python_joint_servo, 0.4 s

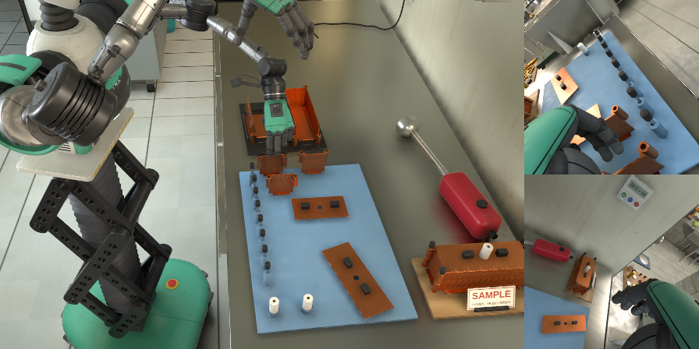R joints 123 34 -73 83 -96 103 -132, 480 -131 578, 0 0 -100, 100 0 0, 96, tips 15 -12 123, 21 106 124, 4 106 125, -13 107 122, -28 104 102. L joints 57 59 -70 103 92 -53 -37, 444 157 102, 0 1 -100, -32 95 1, 23, tips 15 -28 125, 24 -65 126, 7 -66 126, -10 -40 66, -22 -39 60. Torso joints 386. Base. Camera 596 -900 990, -12 72 -68, 98 18 1
right.servo_j([2.143, 0.600, -1.280, 1.454, -1.674, 1.801, -2.309])
right.gripper.move(0.096)
right.move_thumb(0.015, -0.012, 0.123)
right.move_index(0.021, 0.106, 0.124)
right.move_middle(0.004, 0.106, 0.125)
right.move_ring(-0.013, 0.107, 0.122)
right.move_little(-0.028, 0.104, 0.102)
left.servo_j([0.990, 1.028, -1.223, 1.799, 1.613, -0.929, -0.649])
left.gripper.move(0.023)
left.move_thumb(0.015, -0.028, 0.125)
left.move_index(0.024, -0.065, 0.126)
left.move_middle(0.007, -0.066, 0.126)
left.move_ring(-0.010, -0.040, 0.066)
left.move_little(-0.022, -0.039, 0.060)
torso.move(0.386)
base.move(0.000, 0.000, 0.000)

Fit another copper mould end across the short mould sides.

left.servo_j([0.951, 1.005, -1.236, 1.759, 1.598, -0.891, -0.683])
left.gripper.move(0.006)
left.move_thumb(0.015, -0.035, 0.124)
left.move_index(0.023, -0.054, 0.126)
left.move_middle(0.007, -0.056, 0.125)
left.move_little(-0.021, -0.039, 0.060)
